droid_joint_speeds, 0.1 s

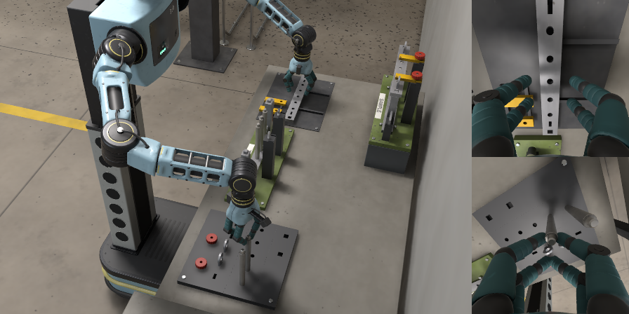R joints 59 64 -70 79 -101 80 -50, 498 -429 137, 1 0 -100, -45 -89 0, 9, tips 19 -11 130, 19 14 131, -19 5 128, -19 -5 128. L joints 55 62 -80 83 -104 67 22, 466 385 51, 0 0 -100, 100 -1 0, 50, tips 18 33 131, 19 -33 131, -19 -33 131, -19 33 131. Torso joints 808. Base. Camera 779 -1359 1319, -23 70 -68, 95 31 0

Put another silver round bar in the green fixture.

[0.05, 0.05, 0.03, 0.08, 0.02, 0.09, 0.02, 1.00, 0.000, 0.000, 0.000, 0.000, 0.000, -0.010, 0.000, -0.010, -0.010, 0.000, 0.000, 0.000, 0.00, 0.01, 0.00, 0.01, 0.00, 0.00, 0.00, 0.55, 0.000, 0.000, 0.000, 0.000, 0.000, 0.000, 0.000, 0.000, 0.000, 0.000, 0.000, 0.000, 0.000, 0.000, 0.000, 0.00]
